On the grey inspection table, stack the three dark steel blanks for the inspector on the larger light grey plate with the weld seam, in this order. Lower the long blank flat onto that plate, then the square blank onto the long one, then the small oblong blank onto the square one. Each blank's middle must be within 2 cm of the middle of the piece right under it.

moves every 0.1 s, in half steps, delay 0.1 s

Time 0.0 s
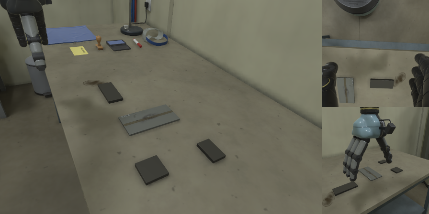C536 R419563398500600500450500587152t500408676i530590678m500590678r470590678e384412324

hold
R505506505502500500500
R518514515504500503500
R535526530
R553538547502500502500
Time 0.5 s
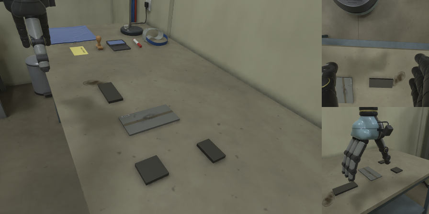C536 R421565400499600502450498586152t500408676i530590678m500590678r470590678e386413325

R561548557
R567552560
R569552562
R569554562
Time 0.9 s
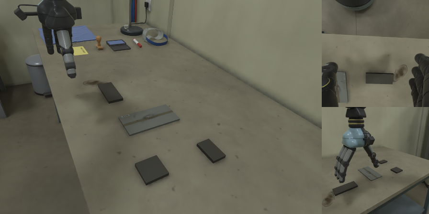C536 R434575413498600502450498586152t500408676i530590678m500590678r470590678e398424335

R567556562
R567558560
R565560560
R561566557502498498500
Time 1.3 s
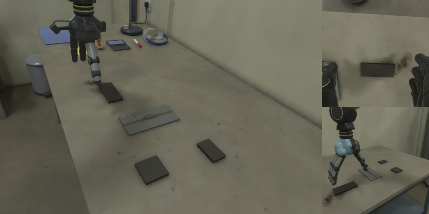C536 R449587426498600501450498587152t500408676i530590678m500590678r470590678e409440346

R554570552
R547574544
R533568532
R519554517
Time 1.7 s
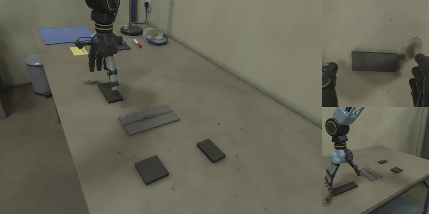C536 R460602436497600501449497586152t500408676i530590678m500590678r470590678e418458356

R507530505
R502510500
hold
hold
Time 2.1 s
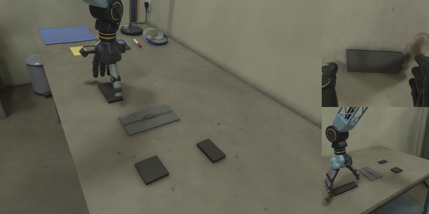C536 R461608438498600502449497586152t500408676i530590678m500590678r470590678e420464359

R500512498
R500526498500500498500
R500538500
R498540500
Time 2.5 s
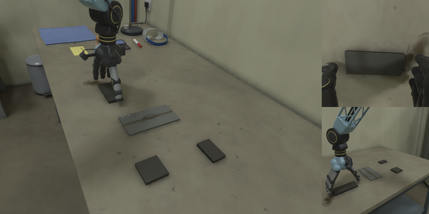C536 R461612438499600502449497586152t500408676i530590678m500590678r470590678e421466359

R498530500500502500500
R500520500
hold
R498510498
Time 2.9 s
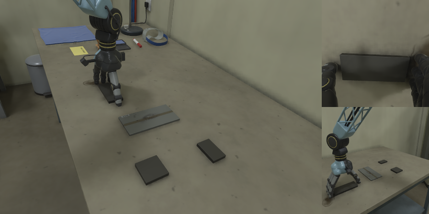C536 R461617438500600501450499587152t500406675i530590678m500590678r470590678e421470362

hold
hold
Rt500504501i500497500m500497500r500497500
Rt500508500i500493500m500493500r500493500
Rt500511500i500490500m500490500r500490500
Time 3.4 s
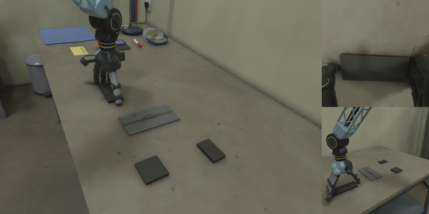C536 R461617438500600501450499586152t500407675i530590678m500590678r470590678e421470362

Rt500514501i500488500m500488500r500488500
Rt500515501i500487500m500487500r500487500
Rt500515502i500487500m500487500r500487500
Rt500514502i500498501m500498501r500499501
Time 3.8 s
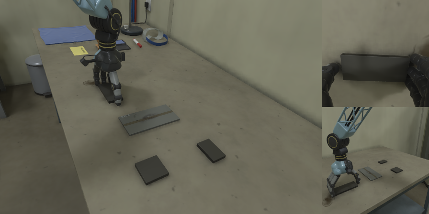C536 R461616438500600502450498587141t500413674i530578677m500578677r470578677e421469362

Rr500502501
Rt500511505i500492502m500492502r500493502
Rt500521506i500483502m500483502r500482502
R498512502t500531506i500477502m500477502r500477502
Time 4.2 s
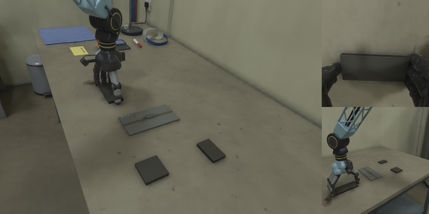C536 R461616438500600502450498587136t500417675i530577678m500576678r470577678e421469362

Ri500481502m500481502r500481502
Rt500535505i500481502m500481502r500481502
Rt500535504
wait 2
R500504498
R500492498
R503470494
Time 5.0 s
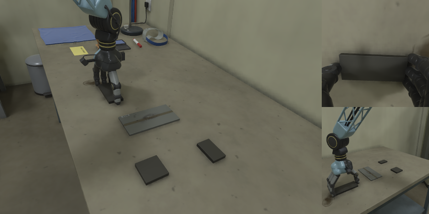C536 R461616438500600501450499587134t500417675i530574678m500574678r470574678e421469362

R512448488
R536438469
R559442449
R576464432
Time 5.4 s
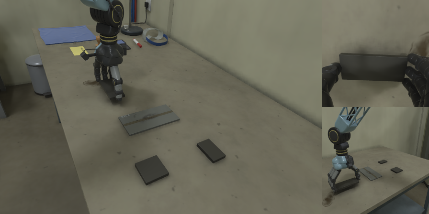C536 R464608435499600502450498586134t500417675i530574678m500574678r470574678e421464357

R581482428
R581496426
R581496428
R581494426
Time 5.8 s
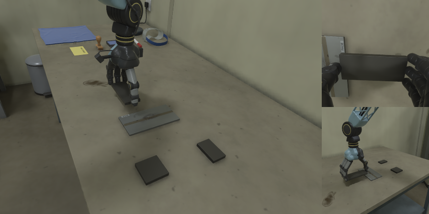C536 R481605420499600502450497586134t500417675i530574678m500574678r470574678e429462346

R579496426
R574506433
R564516444
R540524464
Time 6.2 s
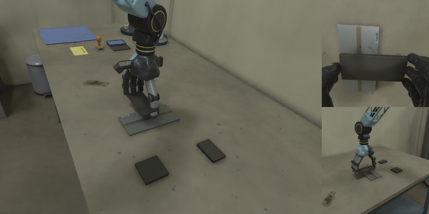C536 R496605407499600502450497586134t500417675i530574678m500574678r470573678e438465336

R519526483
R505514495
hold
hold
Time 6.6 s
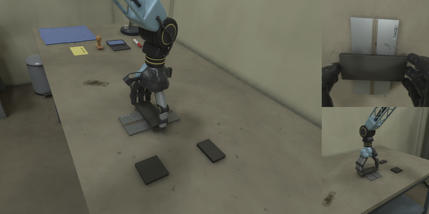C536 R504611400498600502450497586134t500417675i530573678m500574678r470573678e442470334

hold
hold
hold
R498502500t500533504i500481502m500481502
R498510500
